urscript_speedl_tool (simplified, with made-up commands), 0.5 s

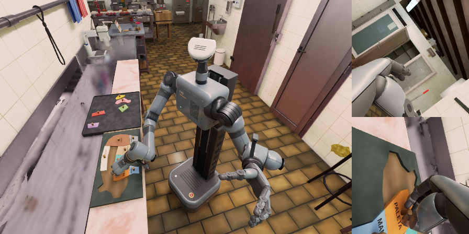R -318 835 491, -30 88 37, -75 2 -66, 11, tips 17 33 124, 25 61 124, 6 61 125, -14 43 57. L 160 438 189, -88 -17 -44, -46 12 88, 96, tips 17 13 122, 29 -106 123, 6 -107 125, -18 -107 121. Base. Camera 874, -1 66 75, 100 1 0

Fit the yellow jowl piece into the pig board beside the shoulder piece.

right: speedl(in_tool([-0.002, 0.000, -0.003, 0.00, 0.00, 0.00]), a=5)
right: rq_move(195)
right: set_thumb([0.000, -0.010, 0.000])
right: set_index([0.001, 0.010, 0.002])
right: set_middle([0.000, 0.012, 0.000])
right: set_ring([0.000, -0.004, 0.019])
left: speedl(in_tool([0.000, 0.000, 0.000, 0.00, 0.00, 0.00]), a=5)
left: rq_move(0)
left: set_thumb([0.000, 0.000, 0.000])
left: set_index([0.000, 0.000, 0.000])
left: set_middle([0.000, 0.000, 0.000])
left: set_ring([0.000, 0.000, 0.000])
set_base([0.000, 0.000, 0.000])
